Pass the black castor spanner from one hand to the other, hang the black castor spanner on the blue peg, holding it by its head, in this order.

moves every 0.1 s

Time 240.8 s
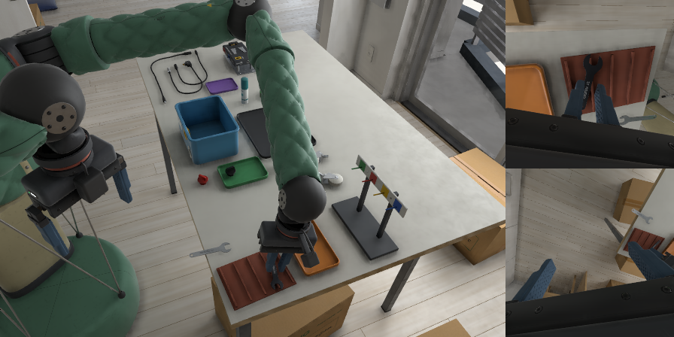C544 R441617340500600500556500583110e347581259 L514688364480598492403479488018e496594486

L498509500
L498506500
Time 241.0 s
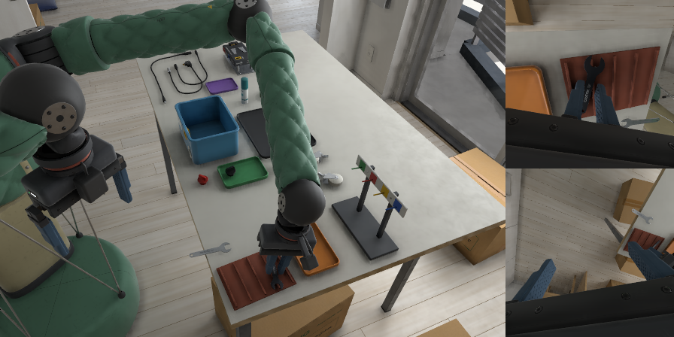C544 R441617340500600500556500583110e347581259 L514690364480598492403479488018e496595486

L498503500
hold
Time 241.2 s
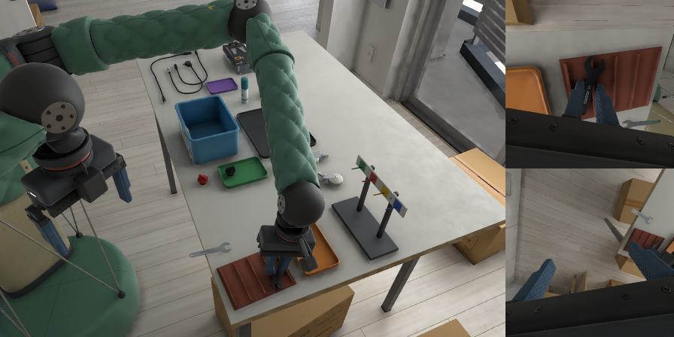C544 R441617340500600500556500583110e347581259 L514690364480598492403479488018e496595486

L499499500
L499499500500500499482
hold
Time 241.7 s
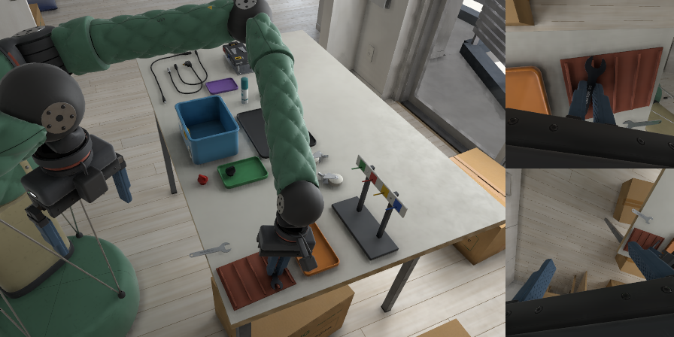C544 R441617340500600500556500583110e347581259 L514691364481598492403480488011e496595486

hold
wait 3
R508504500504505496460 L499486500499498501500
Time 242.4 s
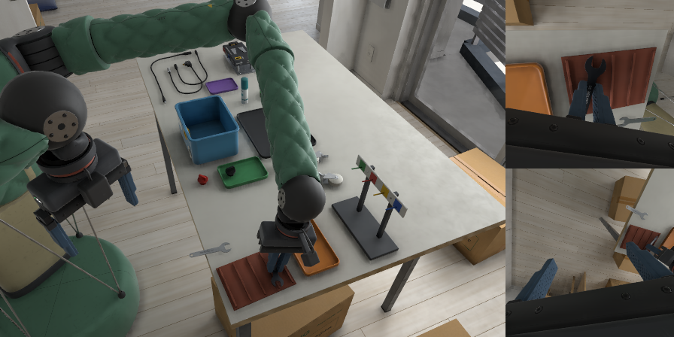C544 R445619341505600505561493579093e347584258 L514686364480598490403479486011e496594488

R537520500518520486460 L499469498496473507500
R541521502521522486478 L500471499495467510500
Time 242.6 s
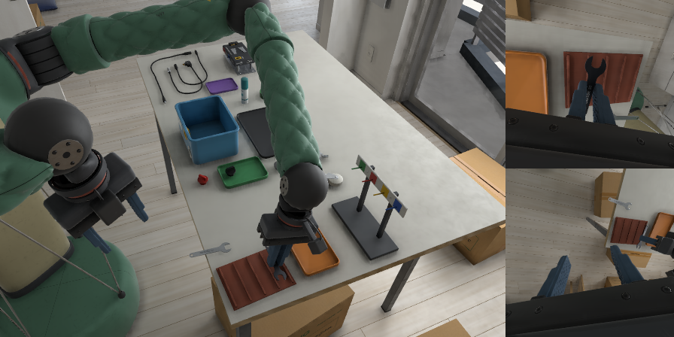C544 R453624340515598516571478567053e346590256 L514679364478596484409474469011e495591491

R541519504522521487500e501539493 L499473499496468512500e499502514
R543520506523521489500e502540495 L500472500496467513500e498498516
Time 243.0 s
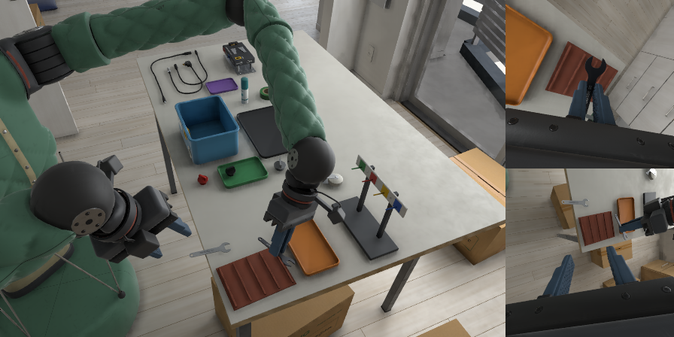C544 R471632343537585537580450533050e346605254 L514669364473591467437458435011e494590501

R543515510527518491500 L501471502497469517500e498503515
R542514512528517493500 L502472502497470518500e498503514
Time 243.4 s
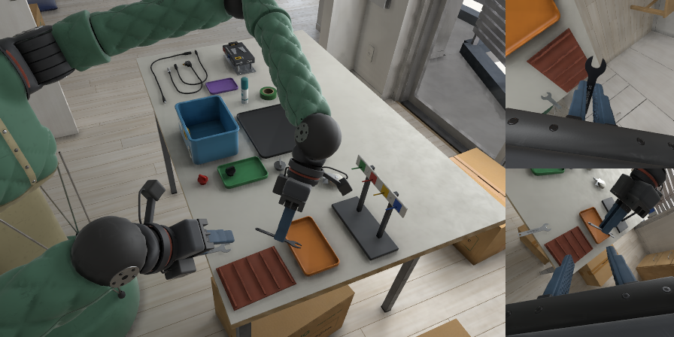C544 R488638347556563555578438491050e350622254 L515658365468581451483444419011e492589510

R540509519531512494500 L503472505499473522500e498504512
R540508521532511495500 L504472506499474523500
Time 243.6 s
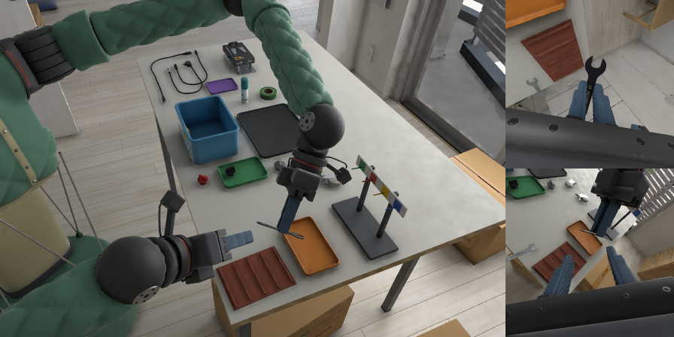C544 R495640350561552560575439477050e353632257 L516654365467577446502443418011e490589514

R539505523532509496500 L504473507498475524500e499517516
R538504526533507497500 L506474509499476525500e499522517
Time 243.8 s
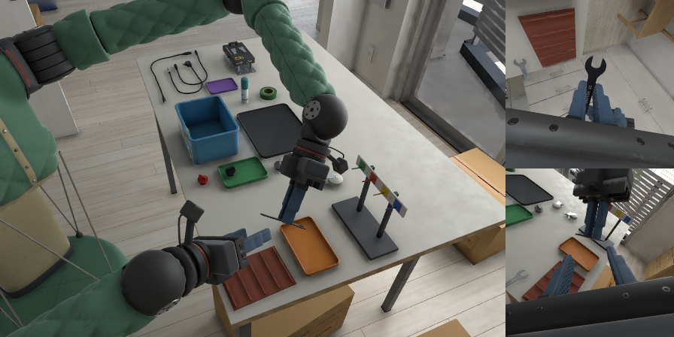C544 R503642355566537565572444458050e358642261 L517649367465571439526445421011e489590519

R535502527531506498500 L507476510499478525500e500527515
R529502525521504498500 L505480507499483521500e501527511
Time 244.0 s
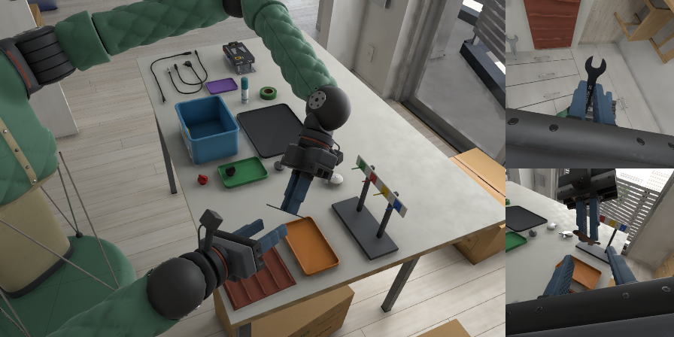C544 R513643361570517569568457441050e363653266 L519643369464563431553453429011e489595523

R523501521 L503486506499488516500e502525506
R512498512 L500492503500494508500e503515498
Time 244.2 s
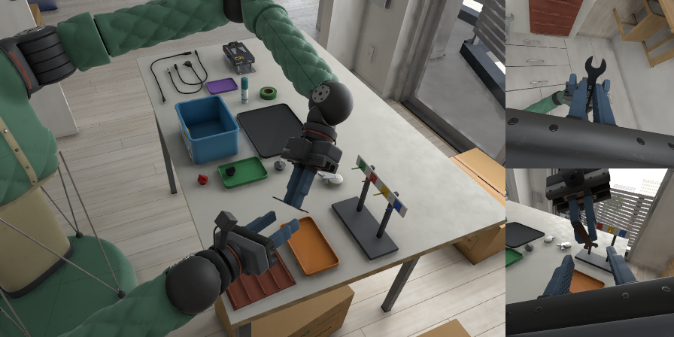C544 R517644365571512569567461437050e367658271 L520640370463558428563458434011e488599526

hold
R498498499
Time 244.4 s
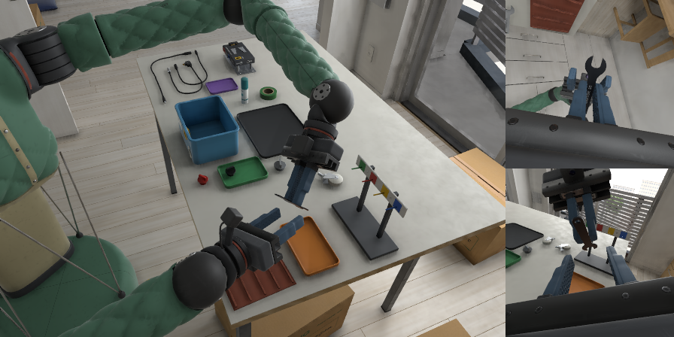C544 R519644367572511569567461437050e368658272 L520639371463557426567461437011e488600527

L498498499500500500500
hold
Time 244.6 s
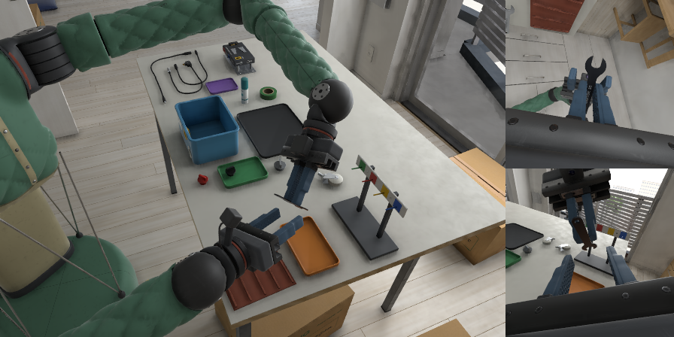C544 R519644367572511569567461437050e369658272 L520639371463557426567461437011e488600527

R499498501 L499499500
hold
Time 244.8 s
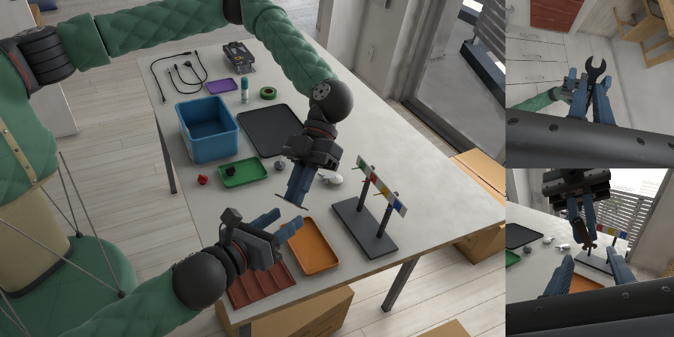C544 R519644367572511569567461437050e369658272 L520639371463557426567462437011e488601527

L498499499
hold
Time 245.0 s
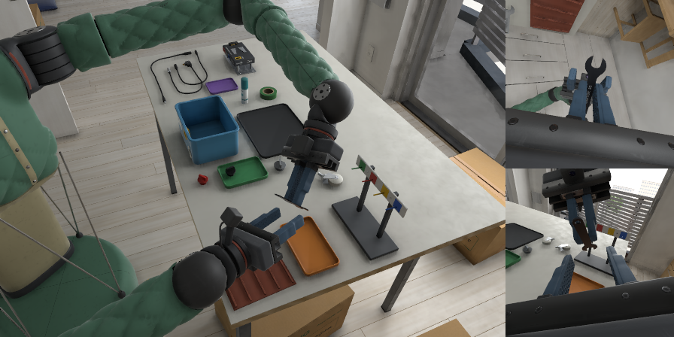C544 R519644367572511569567461437050e369658272 L520639371463557426567462437011e488601527

hold
hold
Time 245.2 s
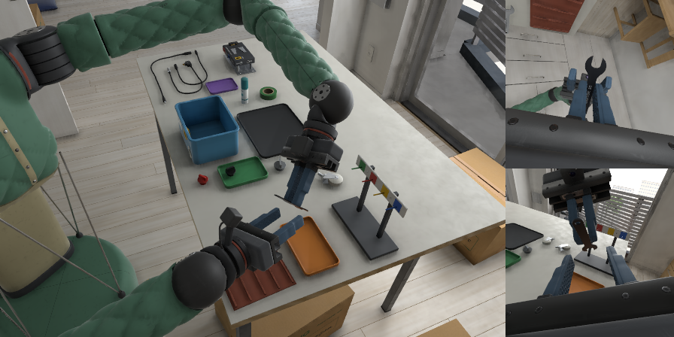C544 R519644367572511569567461437050e369658272 L520640371463557426567462436011e488601527

R509501510500500500492
R519504519
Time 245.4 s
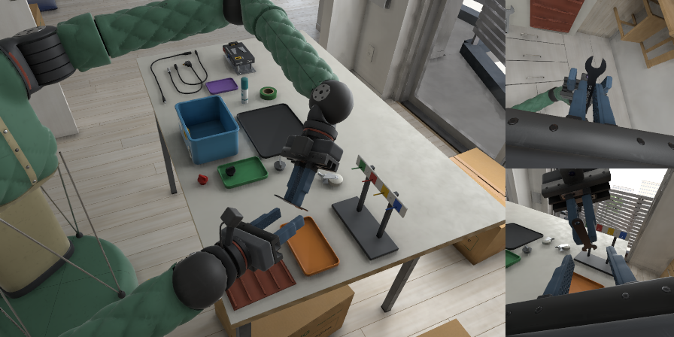C544 R521644368572511569567461437050e370658273 L520639371463557427567462436011e488601527

R520504522501499501500
R514502515
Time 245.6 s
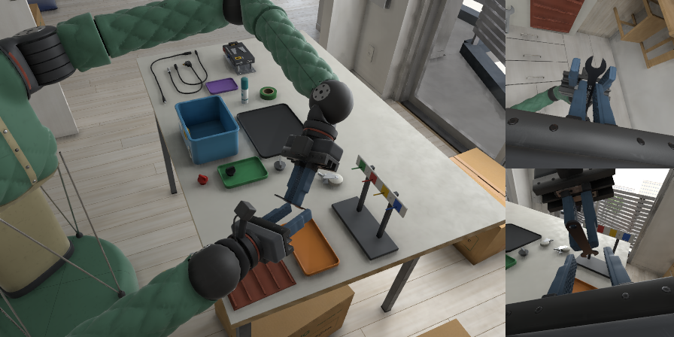C544 R526646373571511569568462437042e375659277 L520640371463557426567462437011e488601527

R505499507
hold
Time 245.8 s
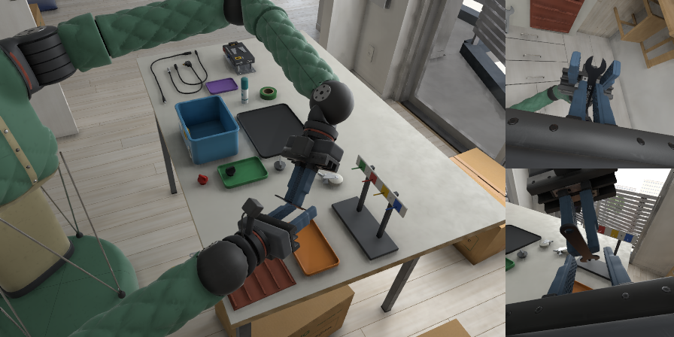C544 R527646374571511570568462437042e377660279 L520640371463557426567462436011e488601527

hold
R499498500500500500460 L498498500
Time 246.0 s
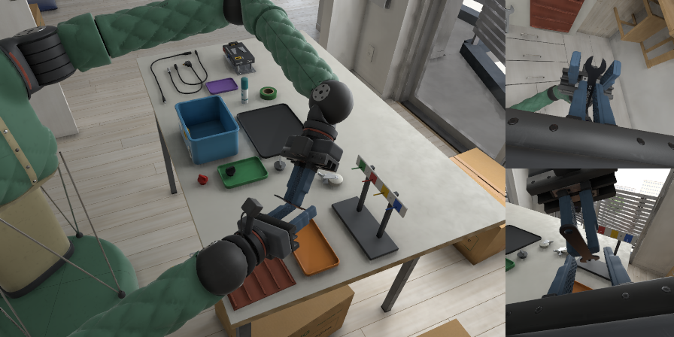C544 R527646374571511570568462437042e377659279 L520639370463557427567462436011e488601527

R499498500500500500460
R499498500500500500460
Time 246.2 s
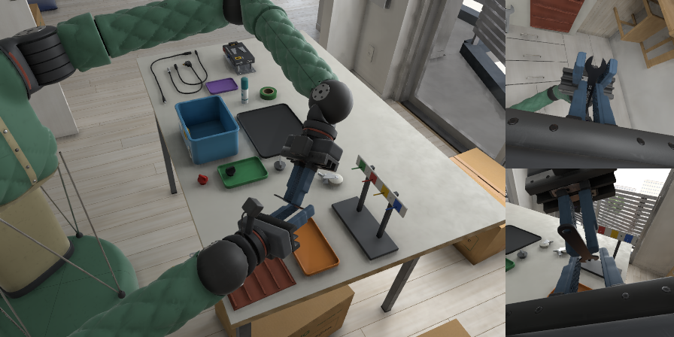C544 R527646374571511570568462437027e377660279 L520639371463557426567461437011e488601527

hold
hold
R498498500
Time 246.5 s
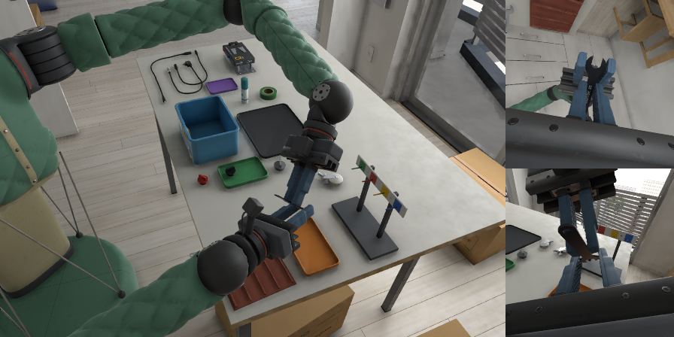C544 R527646374571511570568462437026e377659279 L520639371463557426567461437011e488601527

hold
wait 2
R498497500
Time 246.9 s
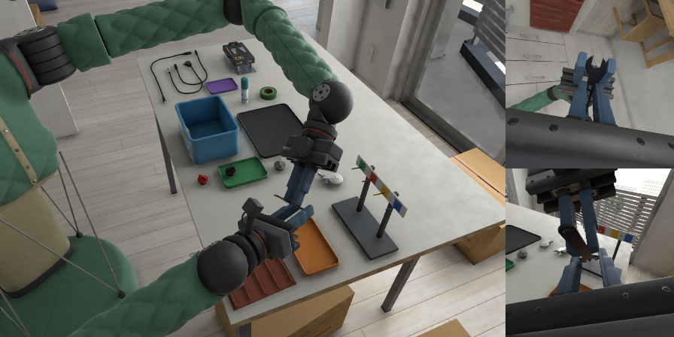C544 R527646374571511570568462437026e377660279 L520640371463557426567461437011e488601527

R497496501
hold
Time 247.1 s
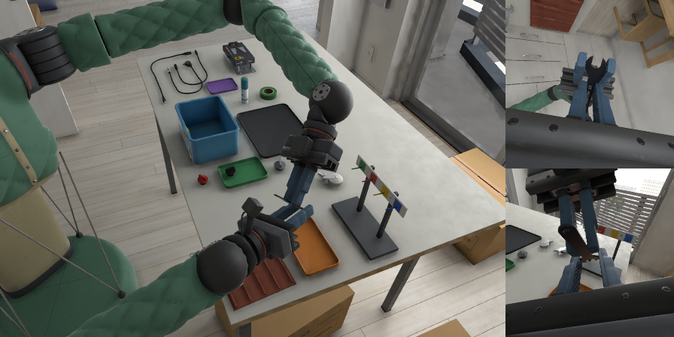C544 R527646374571511570568462437026e377659279 L520639371463557426567462436011e488601527

R497496501
hold
hold
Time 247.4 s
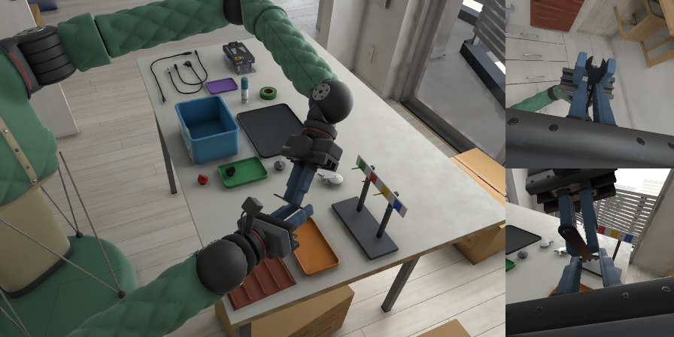C544 R527646374571511570568462437026e377659278 L520639371463557426567462436011e488601527

L500500500500499499525
hold
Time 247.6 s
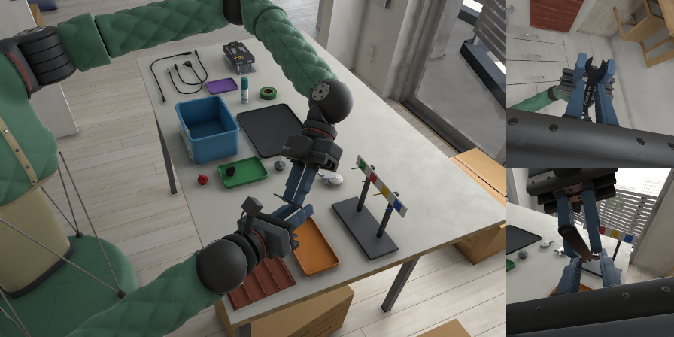C544 R527646375571511570568462437026e377659278 L520640371463557426567461437027e488601527

L499499500500500500500
hold
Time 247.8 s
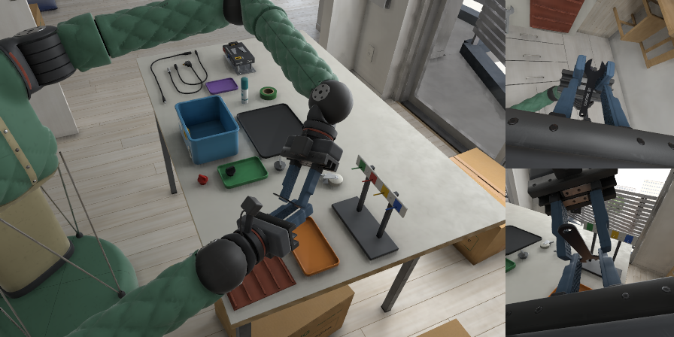C544 R527646375571511570568462437026e377659278 L520640371463556426567461437036e488601527

L500495503500500500514
L505487513
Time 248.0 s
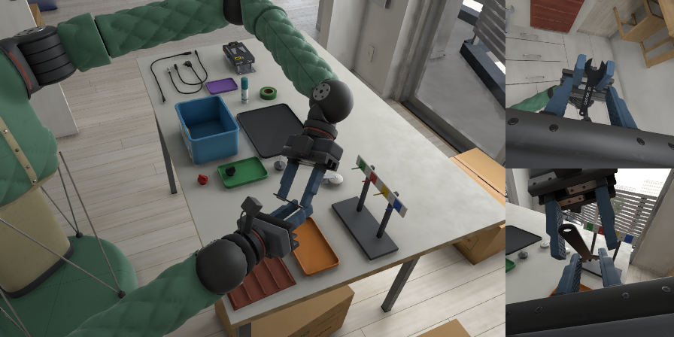C544 R527646374571511570568462437026e377659278 L521639371463557426567461437050e488601527

R501499500499501501500 L511477527
R506501499499503505500 L516467540e492496518
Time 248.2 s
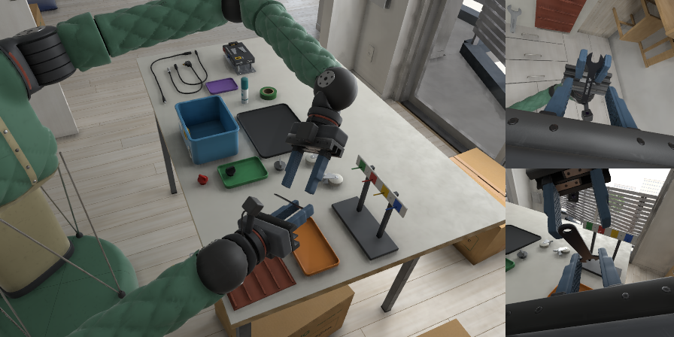C544 R528646374571512569568463437026e377658278 L524634378463557426567461437050e487601531

R514505498499505510500 L515464543e491493518
R523509498498507515500 L510468536e493496514
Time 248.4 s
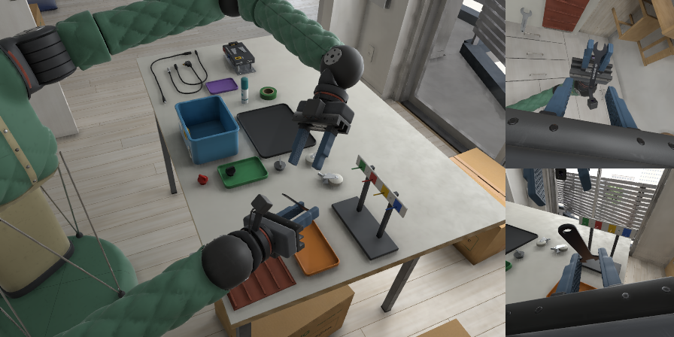C544 R531648374573519566568468434026e379651278 L527627387463556426567461437050e484599537

R529513498497509520500 L504478524
R532513498496511521500 L500489510
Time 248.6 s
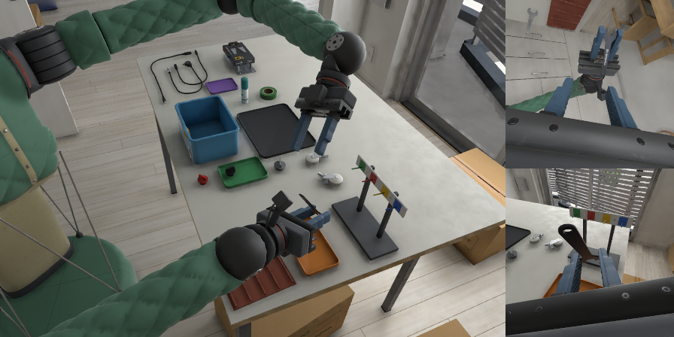C544 R538651374573530561568477430026e384640279 L528623391463556426567461437050e482598540

R532514499496513522500 L499496503
R531514501496514521500
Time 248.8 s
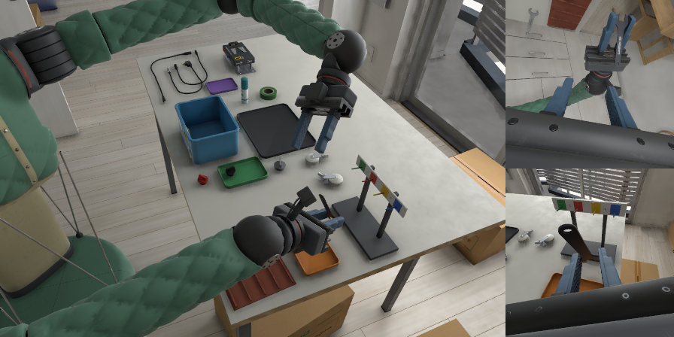C544 R545655374573543554564485425026e391627283 L528623391463557426567461437050e482598540

R531513502496515520500
R529512504496515519500e537468545
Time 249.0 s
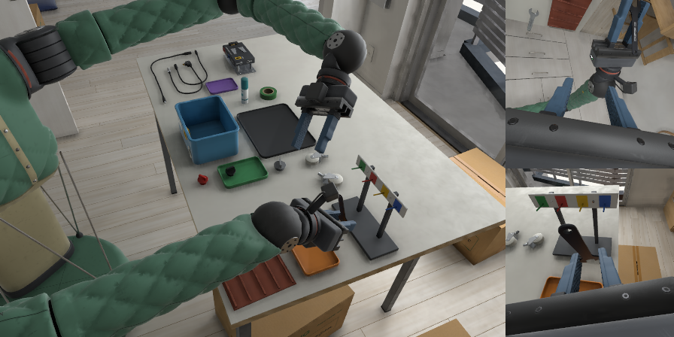C544 R552658374571554545558492419026e398618290 L528623392463557426567461437050e482598541

R529512506496516519500
R529512507496517518500
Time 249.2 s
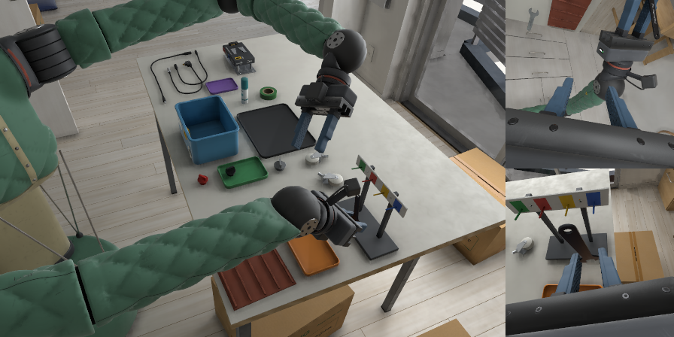C544 R558660376568564536550497413026e405611299 L528623392463557426567461437050e482598541

R526512507496516515500
R520508506497511510500
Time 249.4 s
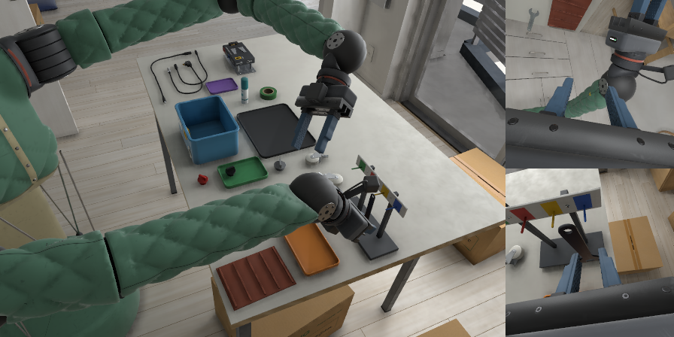C544 R563663377565570529542499409026e411607309 L528623392463556426567461437050e482598540

R514504505498506506500
hold
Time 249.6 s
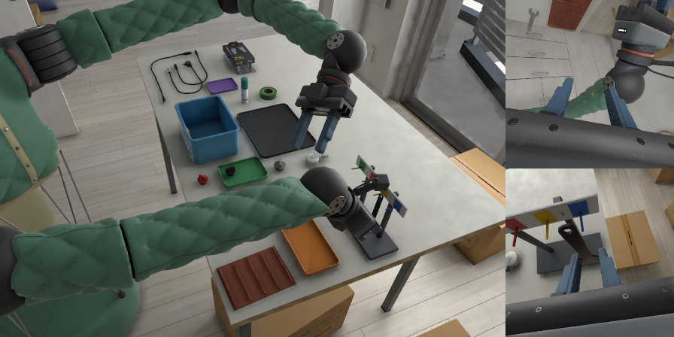C544 R567664378562574525537500407026e414607315 L528623391463556426567461437050e482598540

R500499502500501500500 L498497499
hold
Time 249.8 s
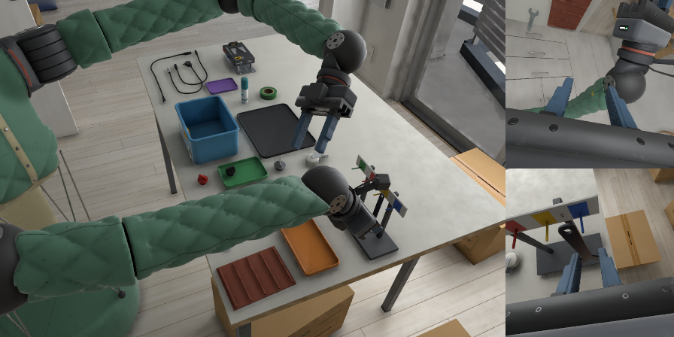C544 R567664378563574524537499407026e415607316 L528623391463557426567461437050e482598540

hold
hold
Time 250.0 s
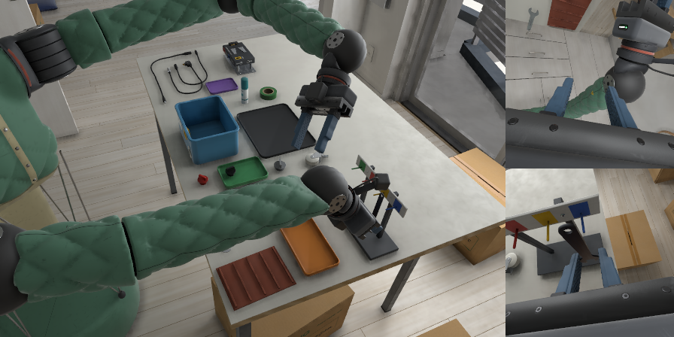C544 R567664378563574524537499407026e415607316 L528623391463557426567461437050e482598540

hold
hold
R498498499 L498498500
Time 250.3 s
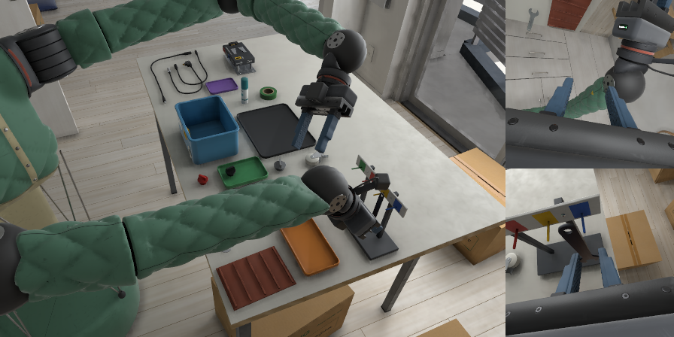C544 R567664378563574524537499407026e415607316 L528623392463556426567461437050e482598540

hold
hold
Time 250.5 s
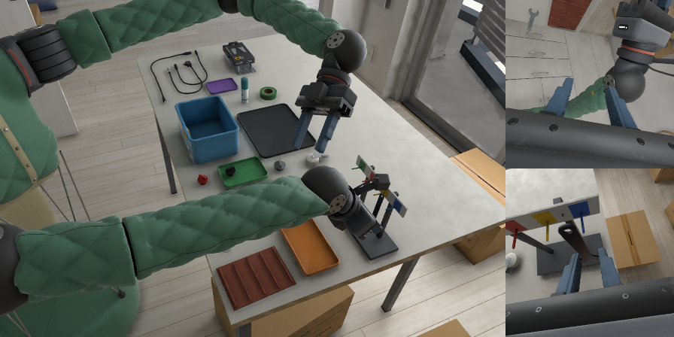C544 R567664378563574524537499407026e415607316 L528623392463557426567461437050e482598541

R498498500
R498499500
R499508500
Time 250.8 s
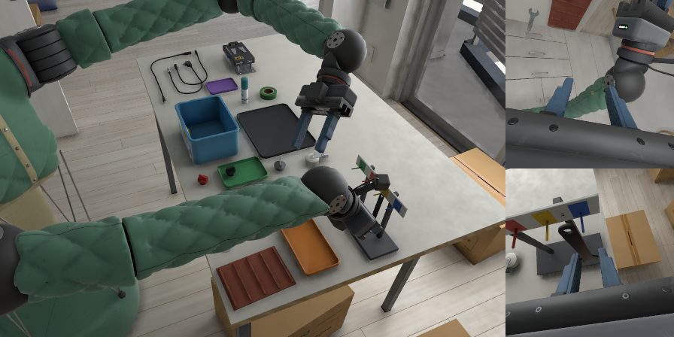C544 R567665378563574524537499407026e415607316 L528623392463557426567461437050e482598541

R499521499501500500500
R501527500
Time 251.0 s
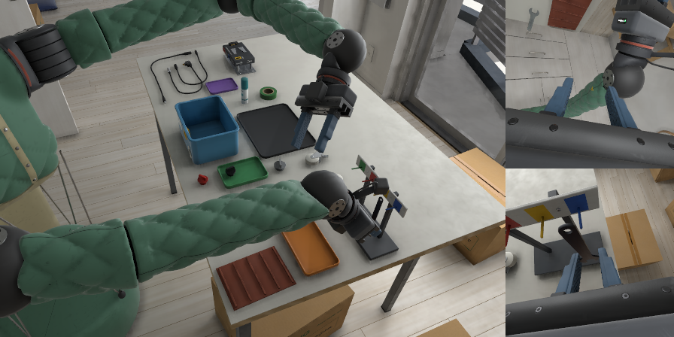C544 R567669378563574525537500407026e415610316 L528623392463556426567461437050e482598541

R504523500501501501500
R505514502 L498498499
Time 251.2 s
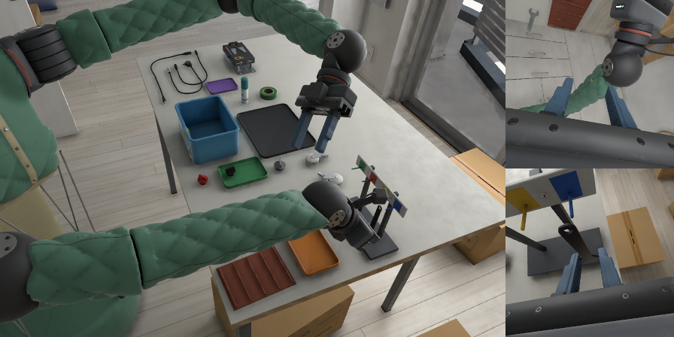C544 R568674378562574525537501407026e416613318 L528623392463557426567461437050e482598541

R504505503
R502500502500500499500
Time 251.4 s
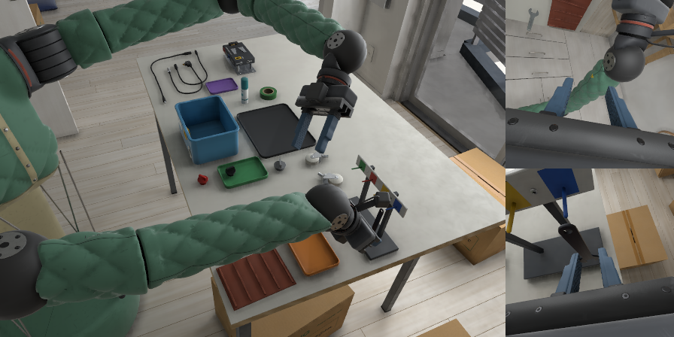C544 R570676378562574525536501407026e417615319 L528623391463556426567461437050e482598540

hold
hold
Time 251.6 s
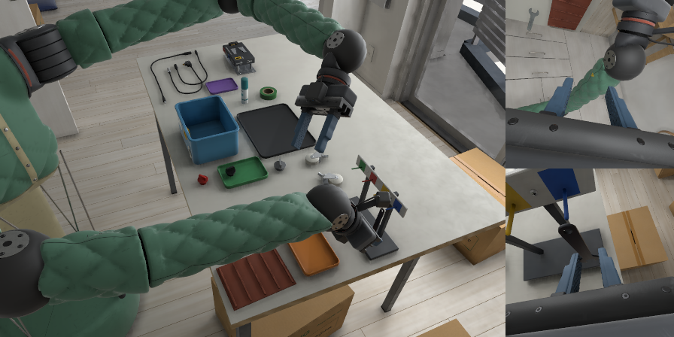C544 R570676379562574525536501407026e417615320 L528623392463556426567461437050e482598540

hold
R501497501
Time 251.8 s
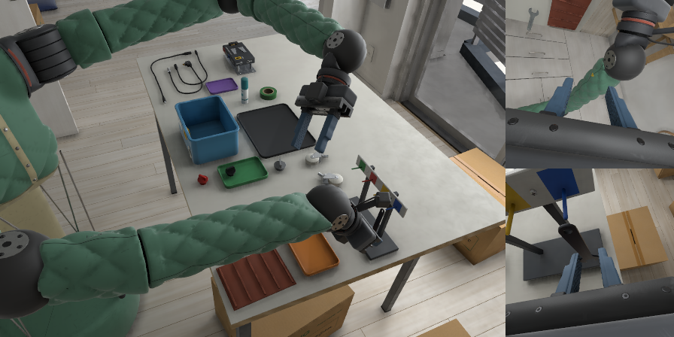C544 R570676378562574525536501407026e417615320 L528623391463557426567461437050e482598540

R503497503
R505497503
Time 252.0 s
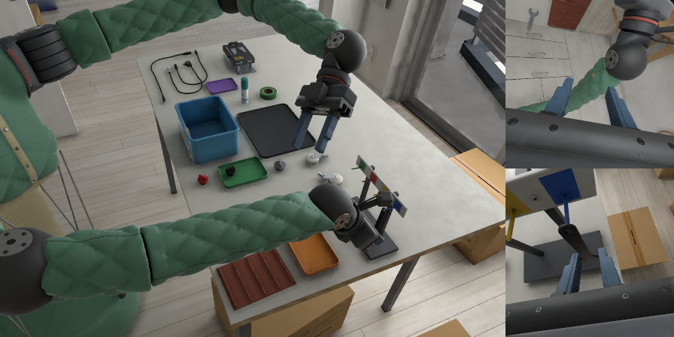C544 R571676379562574525536501407026e418616321 L528623392463557426567461437050e482598540

R505498503500500500500
R505499503
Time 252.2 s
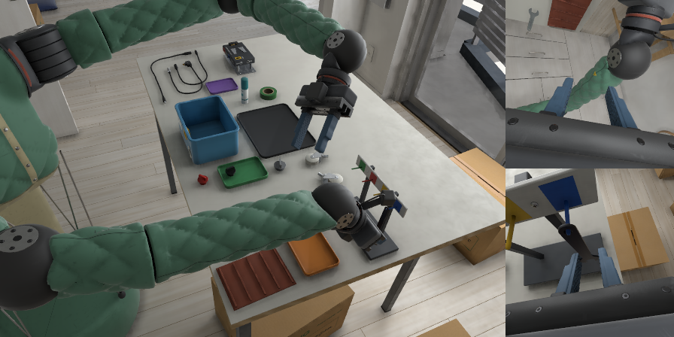C544 R573676380562574525537501407026e419616323 L528623392463556426567461437050e482598540

R506499503
R506499503
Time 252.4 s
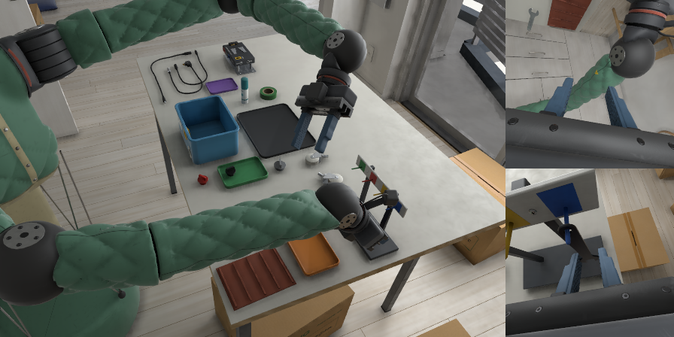C544 R574677380562574525537501407026e420617325 L528623391463557426567461437050e482598540

R505499503
hold
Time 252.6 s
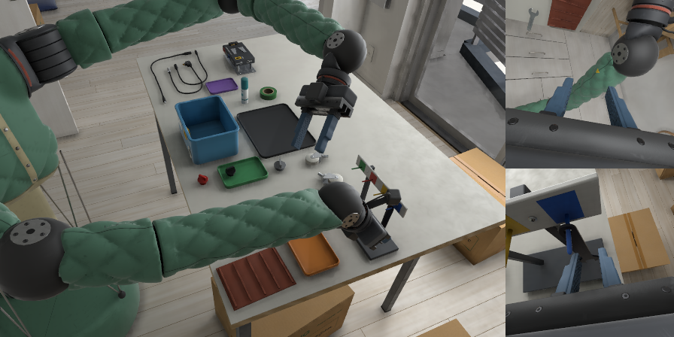C544 R576677381562574525537501407026e421618327 L528623391463557426567461437050e482598540

hold
hold
hold
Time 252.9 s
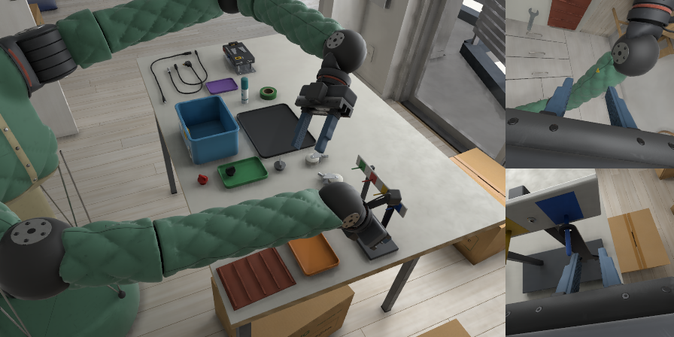C544 R576677381562574525536501407026e421618328 L528623391463557426567461437050e482598540

R498498500500500500517
hold
